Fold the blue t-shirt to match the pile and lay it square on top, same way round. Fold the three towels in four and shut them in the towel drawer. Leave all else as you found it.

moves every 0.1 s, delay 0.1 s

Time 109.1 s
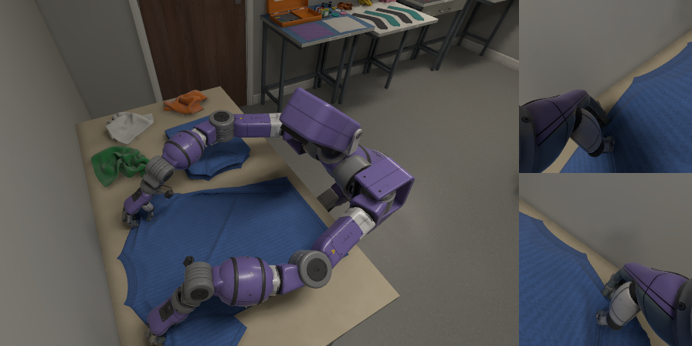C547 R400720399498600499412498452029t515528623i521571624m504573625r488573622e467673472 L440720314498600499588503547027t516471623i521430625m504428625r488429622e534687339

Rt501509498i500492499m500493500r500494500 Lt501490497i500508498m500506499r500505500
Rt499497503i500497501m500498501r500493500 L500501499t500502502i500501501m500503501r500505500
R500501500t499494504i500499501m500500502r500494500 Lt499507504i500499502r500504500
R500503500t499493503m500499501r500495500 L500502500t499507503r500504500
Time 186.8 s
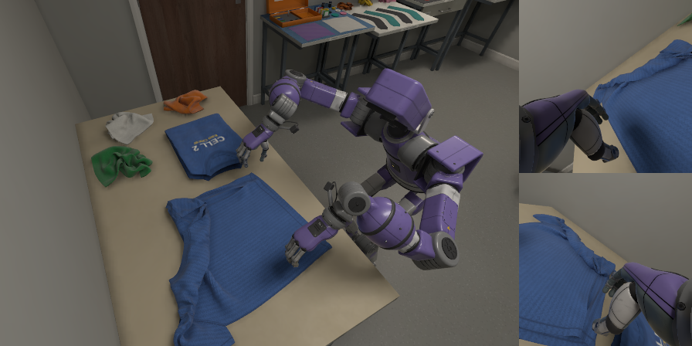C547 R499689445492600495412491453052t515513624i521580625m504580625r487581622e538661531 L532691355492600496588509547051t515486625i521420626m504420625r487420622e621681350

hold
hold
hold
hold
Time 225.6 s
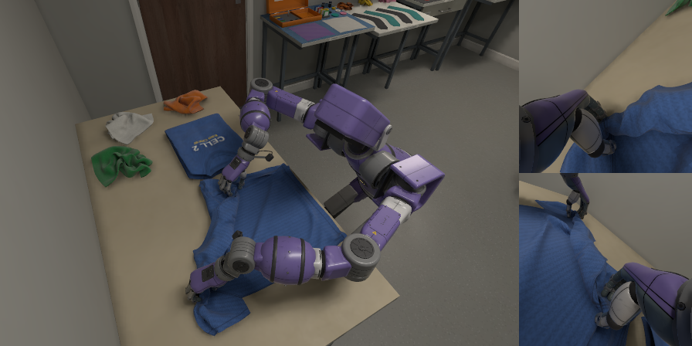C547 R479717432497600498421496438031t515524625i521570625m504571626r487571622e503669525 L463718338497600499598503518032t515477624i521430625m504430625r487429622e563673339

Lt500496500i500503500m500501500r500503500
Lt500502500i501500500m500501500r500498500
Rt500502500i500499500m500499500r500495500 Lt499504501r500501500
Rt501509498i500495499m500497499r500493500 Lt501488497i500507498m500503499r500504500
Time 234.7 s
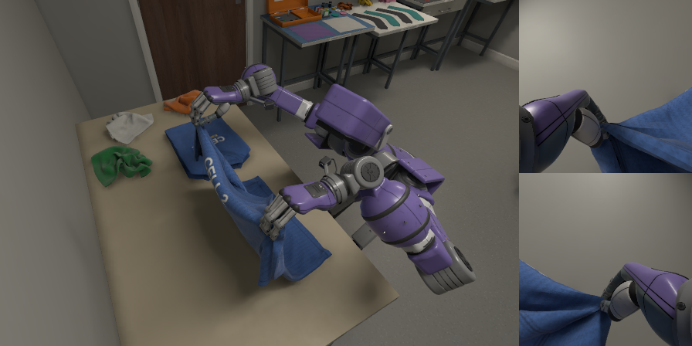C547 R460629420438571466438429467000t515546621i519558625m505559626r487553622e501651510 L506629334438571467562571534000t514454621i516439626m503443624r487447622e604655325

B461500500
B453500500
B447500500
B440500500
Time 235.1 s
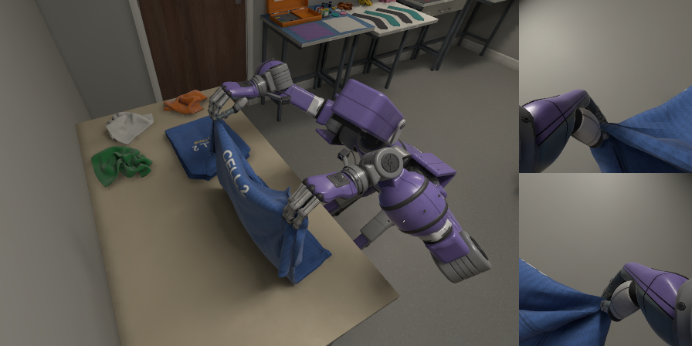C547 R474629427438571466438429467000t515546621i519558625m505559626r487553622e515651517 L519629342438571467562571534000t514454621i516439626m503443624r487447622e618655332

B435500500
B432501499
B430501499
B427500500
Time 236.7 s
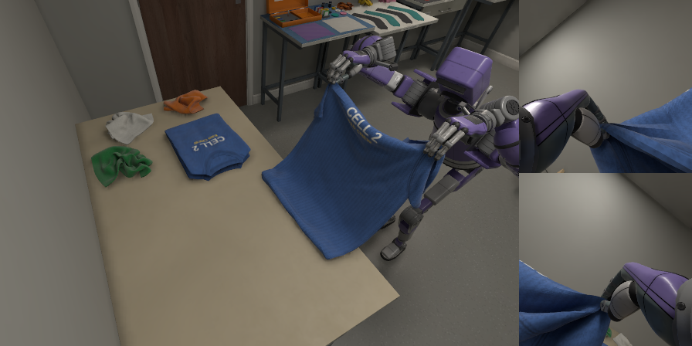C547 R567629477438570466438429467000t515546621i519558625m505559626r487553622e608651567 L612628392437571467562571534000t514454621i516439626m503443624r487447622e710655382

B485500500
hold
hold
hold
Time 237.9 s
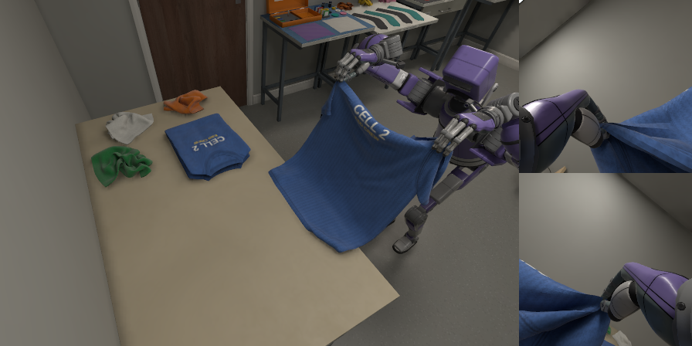C547 R572629481438571466438429467000t515546621i519558625m505559626r487553622e613651570 L618628395438571467562571534000t514454621i516439626m503443624r487447622e716655385

hold
hold
hold
hold
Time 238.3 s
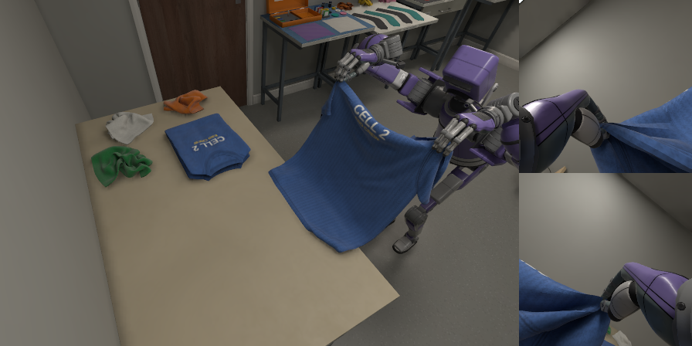C547 R572629481438571466438429467000t515546621i519558625m505559626r487553622e613651570 L618628395438571467562571534000t514454621i516439626m503443624r487447622e716655385

hold
hold
hold
hold
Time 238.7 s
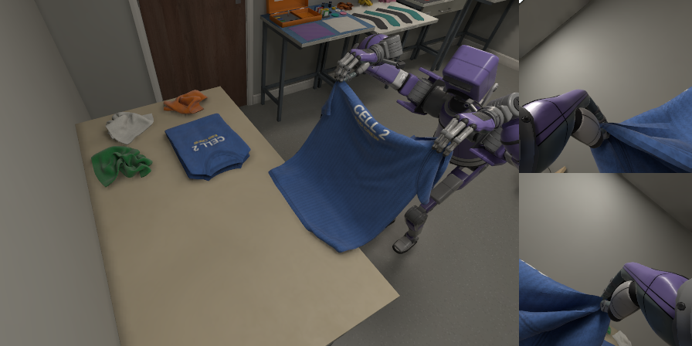C547 R572629481438571466438429467000t515546621i519558625m505559626r487553622e613651570 L618628395438571467562571534000t514454621i516439626m503443624r487447622e716655385

R501504501500500499500 L501504501500500499500
R502509502501500498500 L503509501501500498500
R504514503502500498500 L505515501502500497500
R505518504502500497500 L507519502502500497500
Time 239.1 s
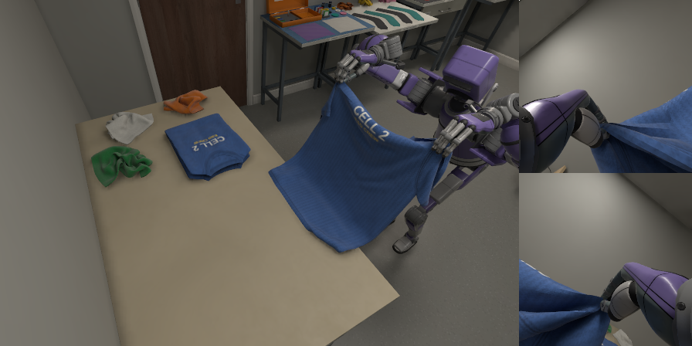C547 R573630481438571466437430467000t515546621i519558625m505559626r487553622e614652571 L618630395438571467563570534000t514454621i516439626m503443624r487447622e716655385

R506525505503500495500 L508525503502500496500
R505529506503500494500 L508529503503500495500
R504532506504500494500 L507532502503500494500
R504532505504500494500 L506533501503500493500
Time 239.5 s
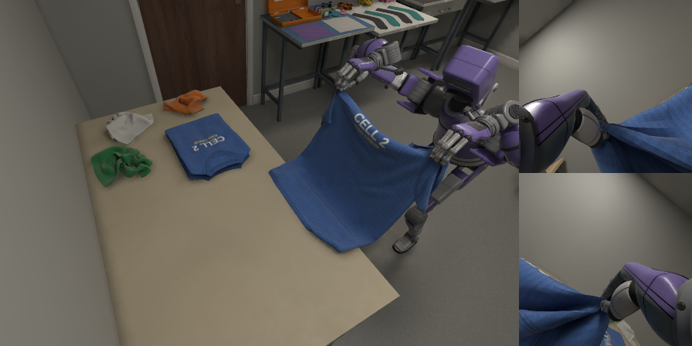C547 R575640483443576469433435464000t515546621i519558625m505559626r487553622e614655574 L622640396442576469567565536000t514454621i516439626m503443624r487447622e720659383

R502532503504500494500 L504532500503500493500e509508497
R500532502503500494500 L502532499504500493500e508506498
R499534501504500493500 L501534499504500493500
R498533501504500493500 L500533498504500493500
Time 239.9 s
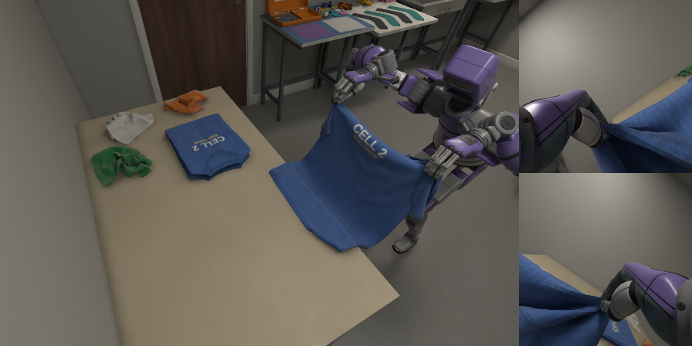C547 R576654485450582473428443461000t515546621i519558625m505559626r487553622e614659577 L624654397450582473572557539000t514454621i516439626m503443624r487447622e723662382

R498533501504500492500e500506502 L499533498504500492500
R498533501504500492500e500506503 L499533497505500492500
R498533500504500492500e499507501 L499533497504500492500
R497533500504500493500e498509500 L499533497504500493500
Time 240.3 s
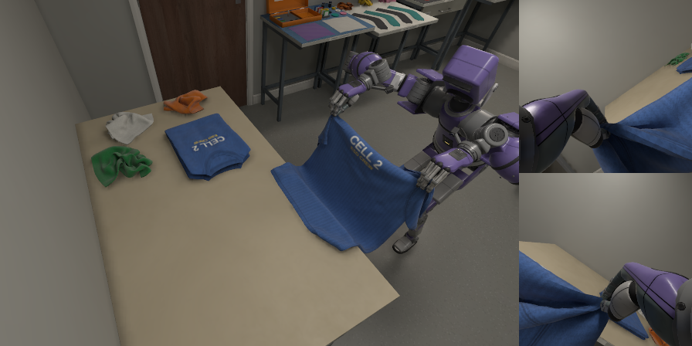C547 R576668485459588478422453458000t515546621i519558625m505559626r487553622e614663578 L624668396459588478578547542000t514454621i516440626m503443624r487447622e724666382

R496529500504500494500e498507499 L498529497504500494500
R497523500503500495500 L498523497503500495500
R498518499502500496500 L498518498502500496500
R498513499502500497500 L499512499501500497500
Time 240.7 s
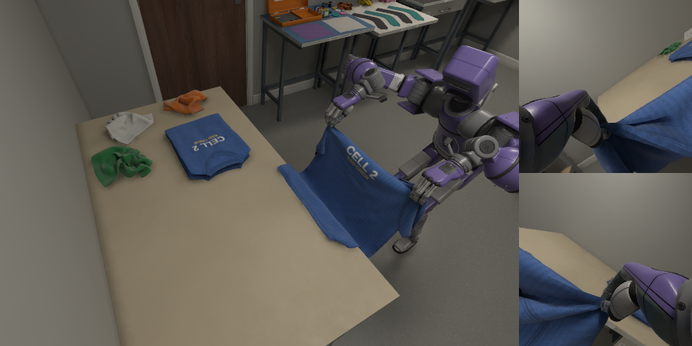C547 R575679485466592482419462456000t515546621i519558625m505559626r487553622e613666578 L624679395466592482581538544000t514454621i516440625m503443624r487447622e724669381

R499506500501500498500 L500506499501500498500
hold
L500500500
hold
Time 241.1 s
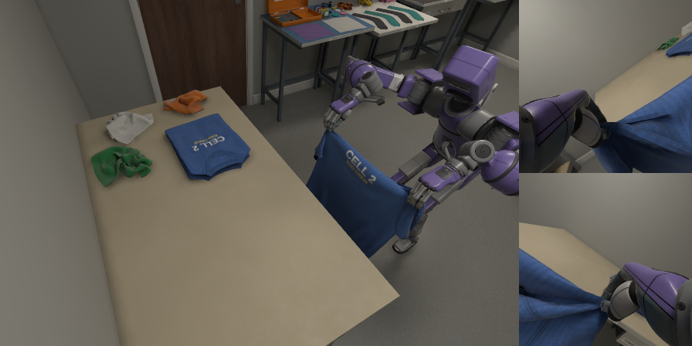C547 R575684485470594484417466455000t515546621i519558625m505559626r487553622e613667577 L623683395470594484583534544000t514454621i516440625m503443624r487447622e723670381

hold
hold
hold
R500500500
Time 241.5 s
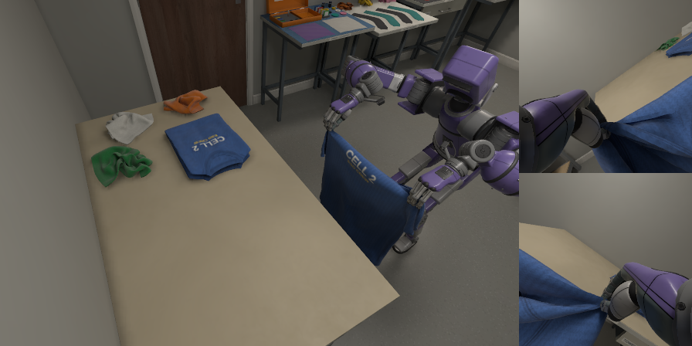C547 R575683485470594484417466456000t515546621i519558625m505559626r487553622e613667577 L623683395470594484583534544000t514454621i516440625m503443624r487447622e723670381

hold
hold
hold
hold
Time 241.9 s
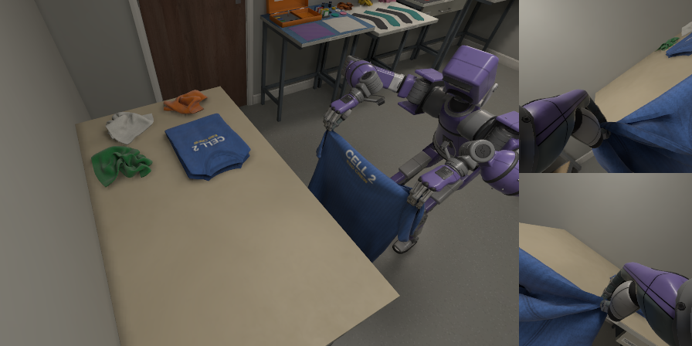C547 R575683485470594484417466456000t515546621i519558625m505559626r487553622e613667577 L623683395470594484583534544000t514454621i516440625m503443624r487447622e723670381

hold
hold
hold
hold
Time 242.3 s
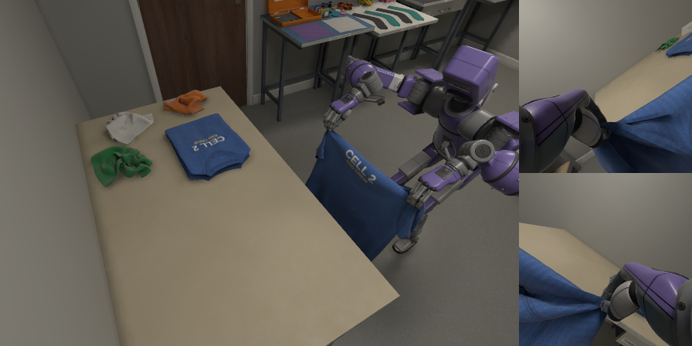C547 R575683485470594484417466456000t515546621i519558625m505559626r487553622e613667577 L623683395470594484583534544000t514454621i516440625m503443624r487447622e723670381

hold
hold
hold
hold
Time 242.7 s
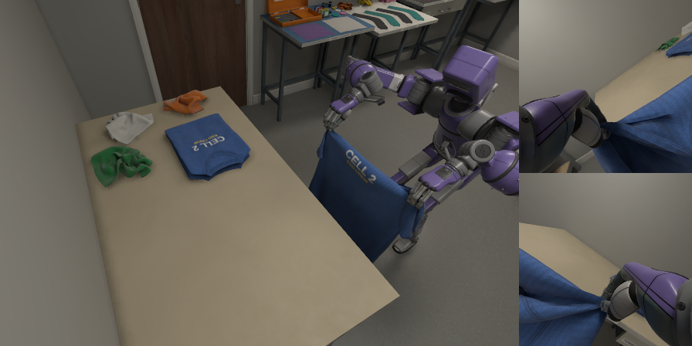C547 R575683485470594484417466456000t515546621i519558625m505559626r487553622e613667577 L623683395470594484583534544000t514454621i516440625m503443624r487447622e723670381

hold
hold
hold
hold
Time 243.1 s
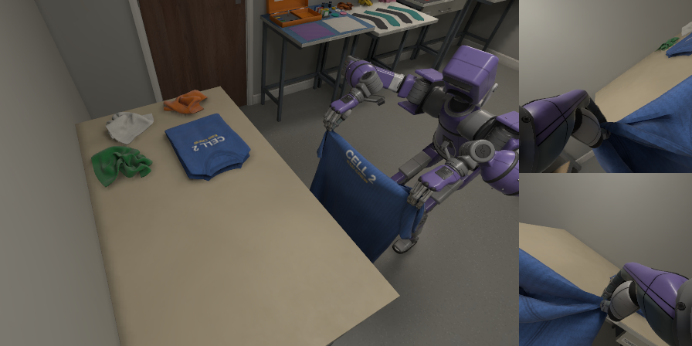C547 R575683485470594484417466456000t515546621i519558625m505559626r487553622e613667577 L623683395470594484583534544000t514454621i516440625m503443624r487447622e723670381

hold
hold
hold
hold
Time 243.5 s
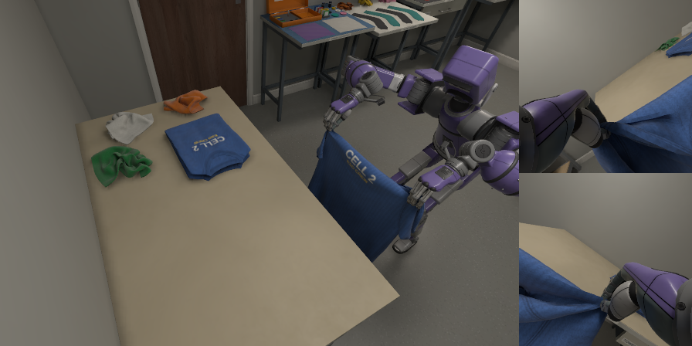C547 R575683485470594484417466456000t515546621i519558625m505559626r487553622e613667577 L623683395470594484583534544000t514454621i516440625m503443624r487447622e723670381

hold
hold
hold
hold
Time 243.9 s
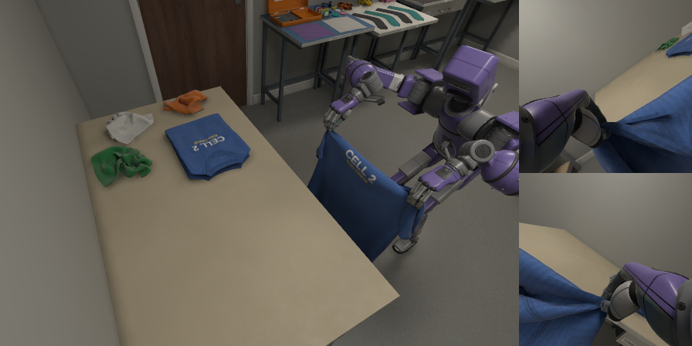C547 R575683485470594484417466456000t515546621i519558625m505559626r487553622e613667577 L623683395470594484583534544000t514454621i516440625m503443624r487447622e723670381

hold
hold
hold
hold
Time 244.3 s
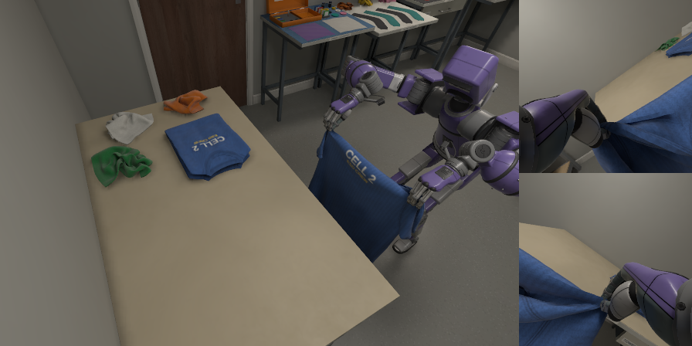C547 R575683485470594484417466456000t515546621i519558625m505559626r487553622e613667577 L623683395470594484583534544000t514454621i516440625m503443624r487447622e723670381

hold
hold
hold
hold
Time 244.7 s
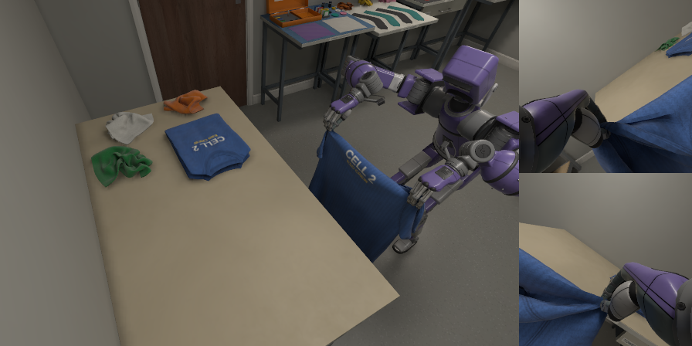C547 R575683485470594484417466456000t515546621i519558625m505559626r487553622e613667577 L623683395470594484583534544000t514454621i516440625m503443624r487447622e723670381

hold
hold
hold
hold
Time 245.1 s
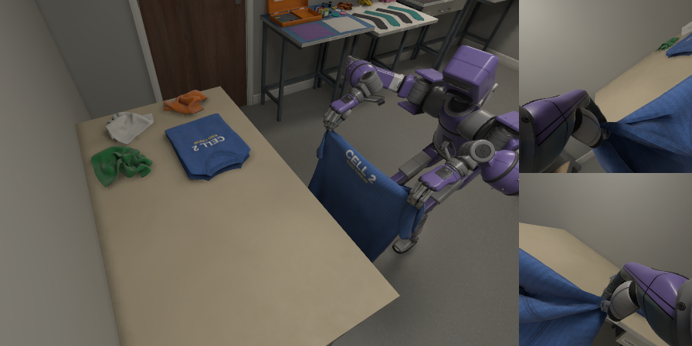C547 R575683485470594484417466456000t515546621i519558625m505559626r487553622e613667577 L623683395470594484583534544000t514454621i516440625m503443624r487447622e723670381

hold
hold
hold
hold
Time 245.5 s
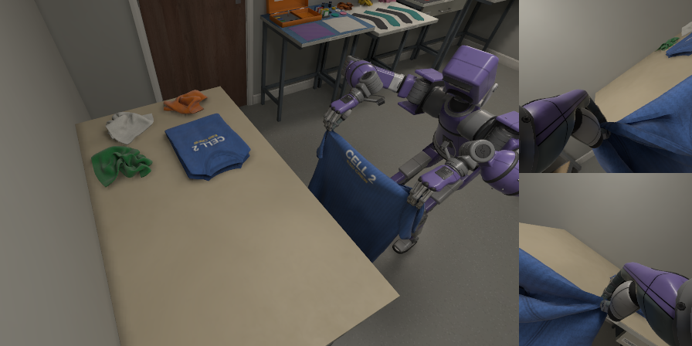C547 R575683485470594484417466456000t515546621i519558625m505559626r487553622e613667577 L623683395470594484583534544000t514454621i516440625m503443624r487447622e723670381

hold
hold
R499500502 L501500499
L501500498
R499500503 L502500497
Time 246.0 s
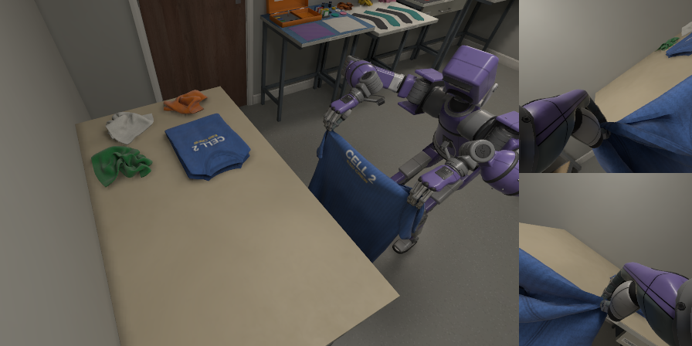C547 R575683485470594484417466456000t515546621i519558625m505559626r487553622e613667577 L623683395470594484583534544000t514454621i516440625m503443624r487447622e723670381

R498500503 L502499497
R498500503 L502499497
R498499503 L501499497
R499499503 L501500497
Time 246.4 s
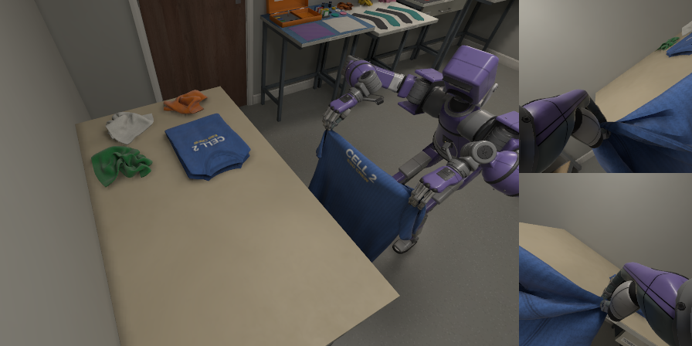C547 R574683486470594484417466455000t515546621i519558625m505559626r487553622e613667578 L624683394470594484583534544000t514454621i516440625m503443624r487447622e725670381

R499500503 L502500497t505472484
R499500503 L502500497
R498500503 L502500497
R500500500 L500500500
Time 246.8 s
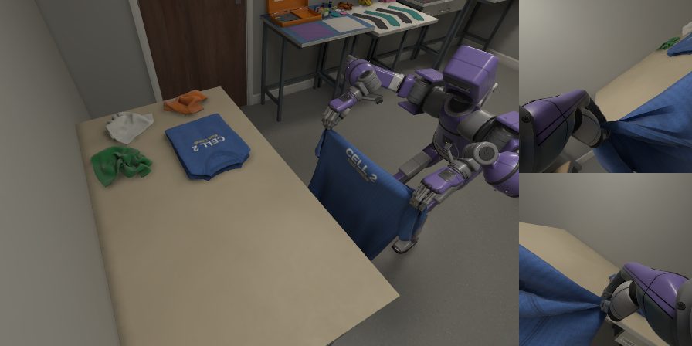C547 R574683487470594484417466455000t515546621i519558625m505559626r487553622e614668579 L625683393470594484583534544000t514454621i516440626m503443624r487447622e725670381

hold
hold
hold
hold
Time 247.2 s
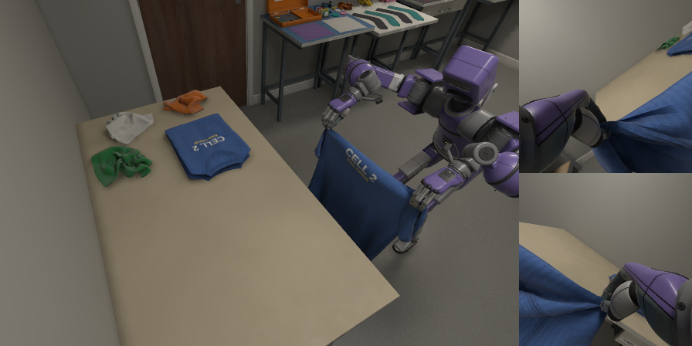C547 R574684487470594484417466456000t515546621i519558625m505559626r487553622e614668579 L625683393470594484583534544000t514454621i516440626m503443624r487447622e725670381

hold
hold
hold
hold
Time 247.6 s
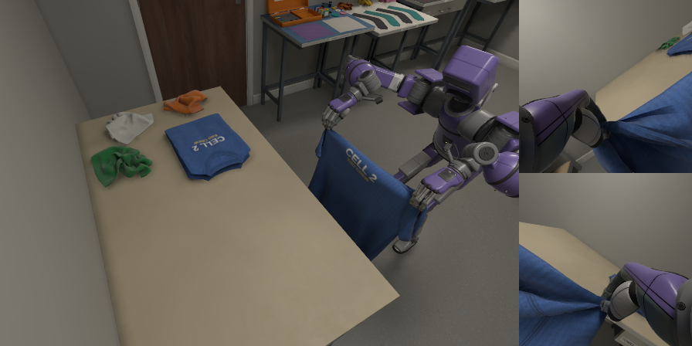C547 R574684487470594484417466456000t515546621i519558625m505559626r487553622e613668579 L625683393470594484583534544000t514454621i516440626m503443624r487447622e725670381

hold
hold
hold
hold
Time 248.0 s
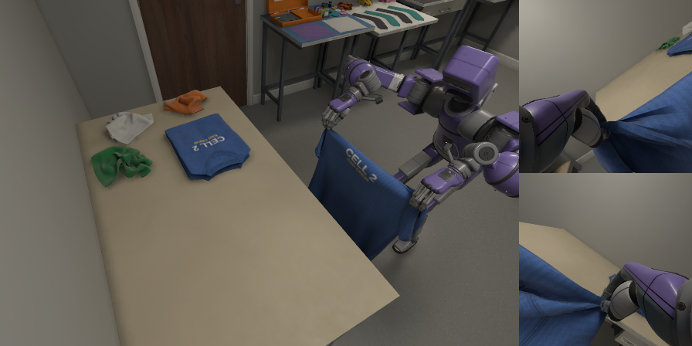C547 R574683487470594484417466456000t515546621i519558625m505559626r487553622e613668579 L625683393470594484583534544000t514454621i516440626m503443624r487447622e725670381

hold
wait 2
R498500499 L498500499
R496500498 L496501498
R493501496501500499500 L493502497500500499500
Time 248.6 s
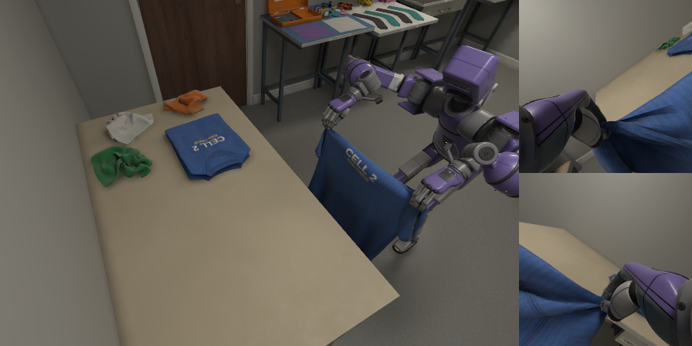C547 R573683487470594484417466456000t515546621i519558625m505559626r487553622e613668579 L624683392470594484583534544000t514454621i516440626m503443624r487447622e725670381

R491502495 L491502495
R489503494 L489502494501500499500
R488504493500500499500 L488503493501499499500
R487503493501500499500 L487504493
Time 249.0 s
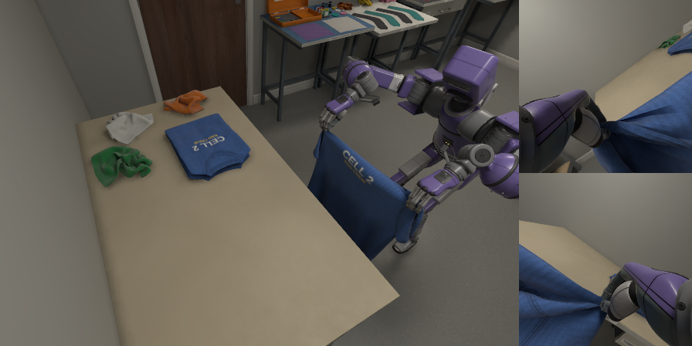C547 R570684485471594485417467455000t515546621i519558625m505559626r487553622e612668577 L621684391471594485583533545000t514454621i516440626m503443624r487447622e722671381

R487503493501500499500 L486504493500500498500
R486503493501500499500 L486504493
R487504492 L486503494501500499500
R487504493500500499500 L487503493501500499500
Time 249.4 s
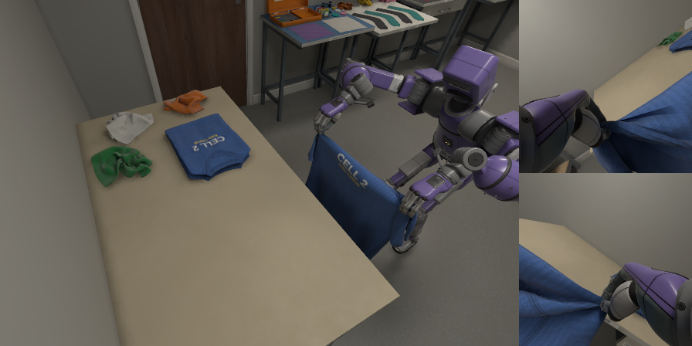C547 R565686482473595486416469455000t515546621i519558625m505559626r487553622e610668572 L615686388473595485584531545000t514454621i516440626m503443624r487447622e717671382

R487503493501500499500 L487503493
R486503493501500499500 L486503493500500499500
R487503492501500499500 L486504493500499499500
R486503493500500499500 L486504493501499498500
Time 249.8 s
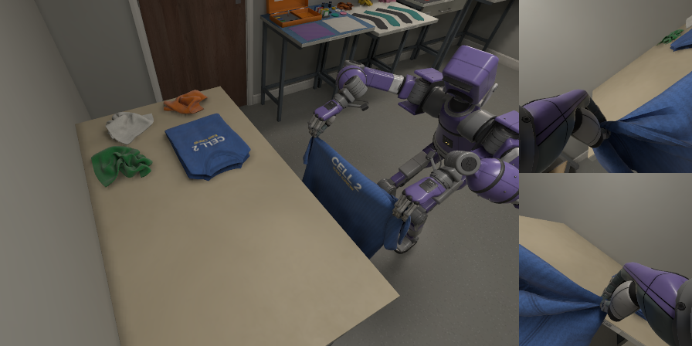C547 R559687479475596487416471454000t515546621i519558625m505559626r487553622e609668568 L610687385475596486584529545000t514454621i516440626m503443624r487447622e712671383

R487503493500500499500 L487503494e489497503
R488503494500500499500 L489502494
R490503494501500499500 L491502495500500500500
R493502496 L493502496500500499500
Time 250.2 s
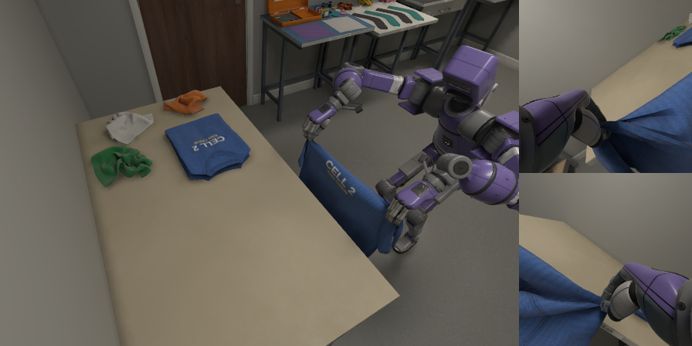C547 R554689477476596487415473454000t515546621i519558625m505559626r487553622e608669564 L605689383477596487585527546000t514454621i516440626m503443624r487447622e707671384

R495501497 L494501497
hold
hold
hold
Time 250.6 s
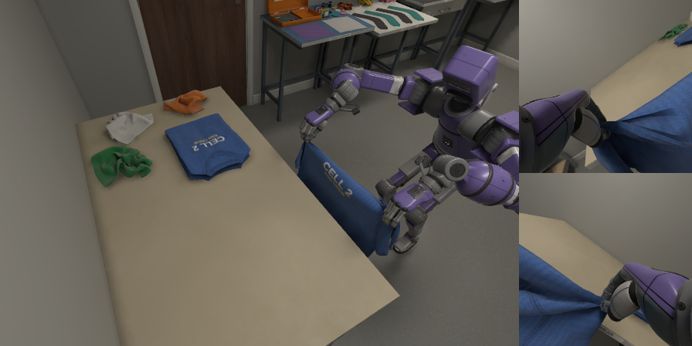C547 R552689475477597488415474454000t515546621i519558625m505559626r487553622e607669561 L602689382478597487585526546000t514454621i516440626m503443624r487447622e705671385

hold
L500500500
hold
hold
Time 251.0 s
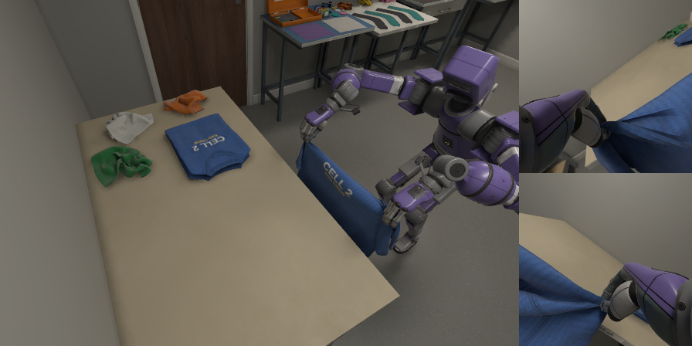C547 R552689475477597488415474454000t515546621i519558625m505559626r487553622e607669562 L602689382477597487585526546000t514454621i516440626m503443624r487447622e705671385

hold
B501500500
hold
B502500500
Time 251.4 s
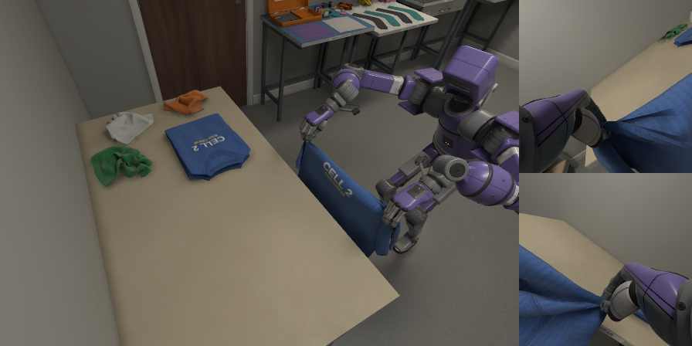C547 R552689475477597488415474454000t515546621i519558625m505559626r487553622e607669562 L602689382477597487585526546000t514454621i516440626m503443624r487447622e705671385

B503500500
B504500500
B505500500
B505500500
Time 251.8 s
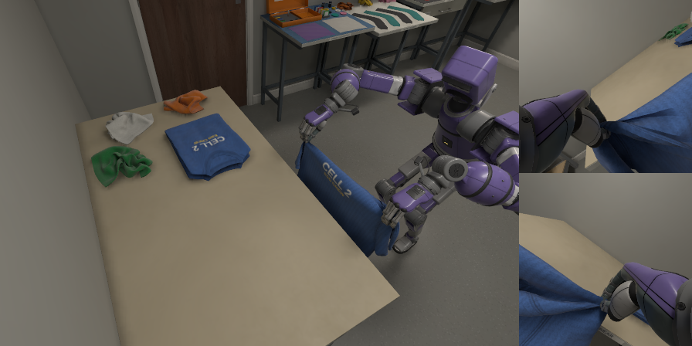C547 R551689474477597488415474454000t515546621i519558625m505559626r487553622e606669561 L601689381477597487585526546000t514454621i516440626m503443624r487447622e704671384

B506500500
B506500500
B507500500
B508500500
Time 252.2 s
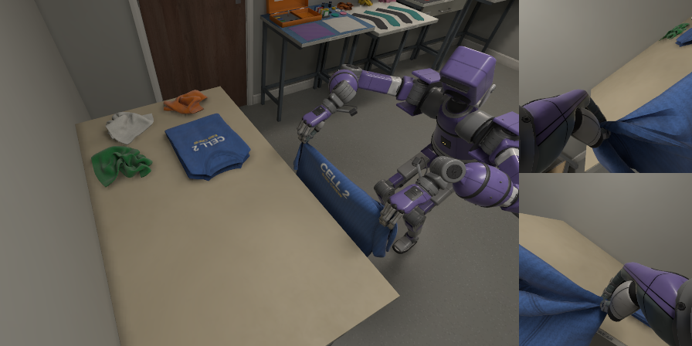C547 R549689473477597488415474454000t515546621i519558625m505559626r487553622e604669560 L599689380477597487585526546000t514454621i516440626m503443624r487447622e702671383

B509500500
B509500500
B510500500
B510500500
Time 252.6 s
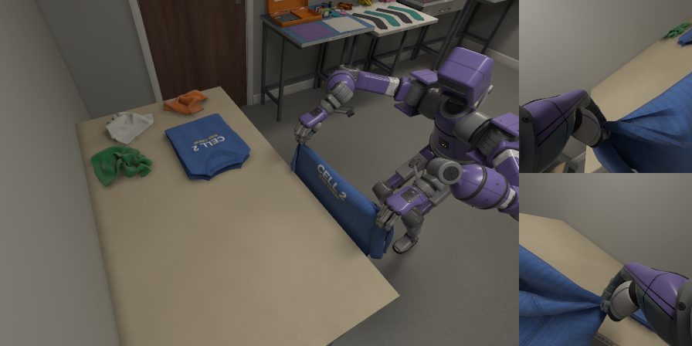C547 R545689471477597488415474454000t515546621i519558625m505559626r487553622e601669558 L596690378477597487585526546000t514454621i516440626m503443624r487447622e699671381

B511500500
B511500500
B512500500
B513500500
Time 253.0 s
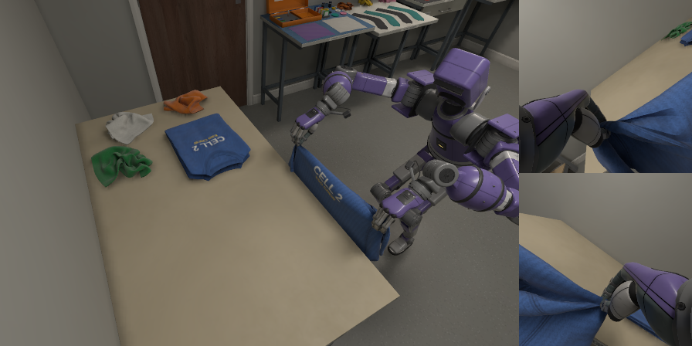C547 R542689469477597488415474454000t515546621i519558625m505559626r487553622e597669556 L592689376477597487585526546000t514454621i516440626m503443624r487447622e695671379

B514500500
B514500500
B514500500
B514500500
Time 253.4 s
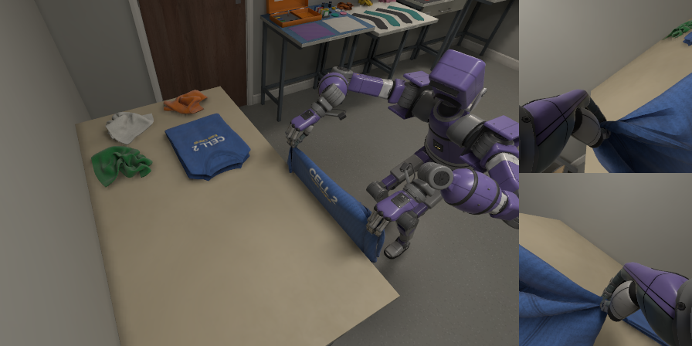C547 R537689467477597488415474454000t515546621i519558625m505559626r487553622e592669554 L587689374477597487585526546000t514454621i516440626m503443624r487447622e690671377

B515500500
B515500500
B516500500
B516500500
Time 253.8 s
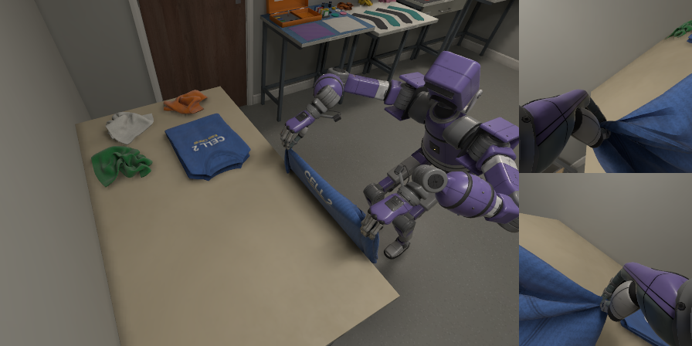C547 R532689464477597488415474454000t515546621i519558625m505559626r487553622e587669551 L583689371477597487585526546000t514454621i516440626m503443624r487447622e685671374

B517500500
B517500500
B517500500
B517500500
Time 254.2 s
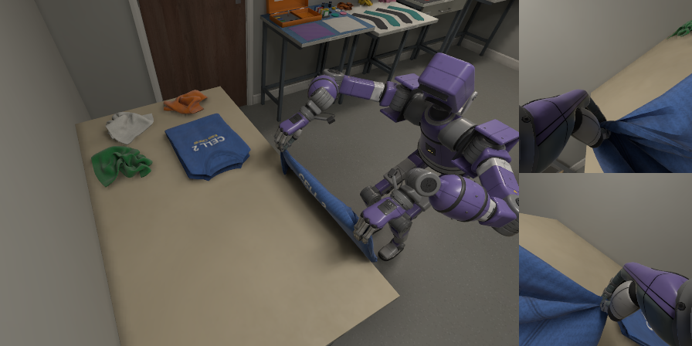C547 R525689461477597488415474454000t515546621i519558625m505559626r487553622e581669547 L576689367477597487585526546000t514454621i516440626m503443624r487447622e679671371

B518500500
B518500500
B518500501
B518500501
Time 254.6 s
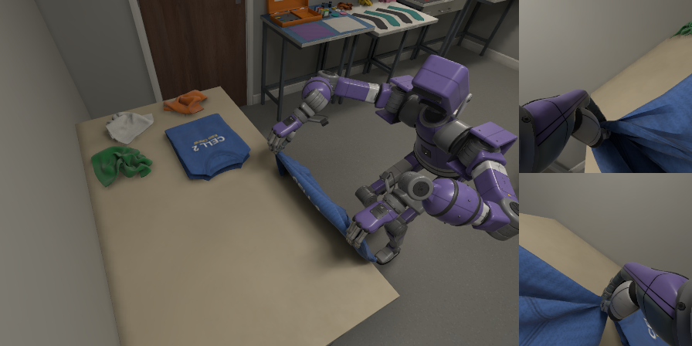C547 R519689457477597488415474454000t515546621i519558625m505559626r487553622e574669544 L569689364477597487585526546000t514454621i516440626m503443624r487447622e672671367

B519500500
B519500500
B518500500
B518500500
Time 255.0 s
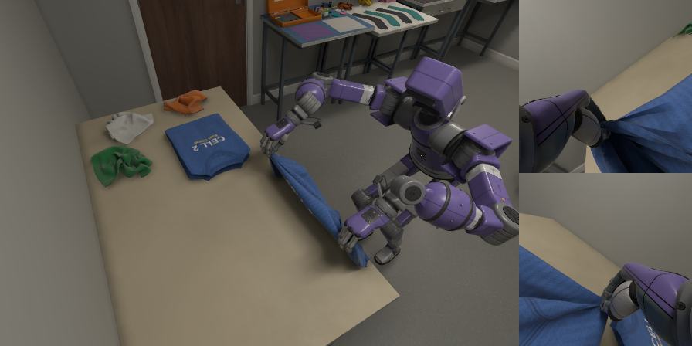C547 R512689453477597488415474454000t515546621i519558625m505559626r487553622e568669540 L563690360477597487585526546000t514454621i516440626m503443624r487447622e666671363

B519500500
B519500500
B519500500
B519500500
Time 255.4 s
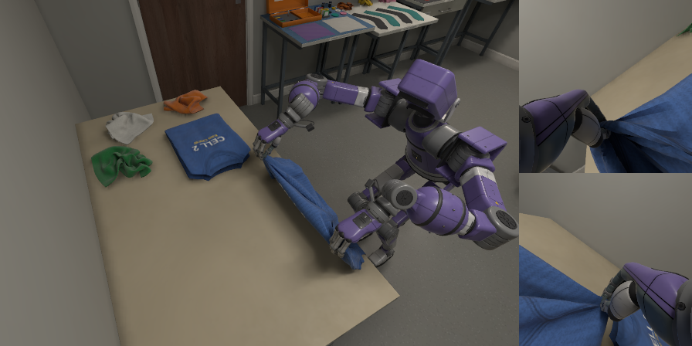C547 R506689450477597488415474454000t515546621i519558625m505559626r487553622e561669537 L556690357477597487585526546000t514454621i516440626m503443624r487447622e659671360

B518500500
B518500500
B519500500
B519501500
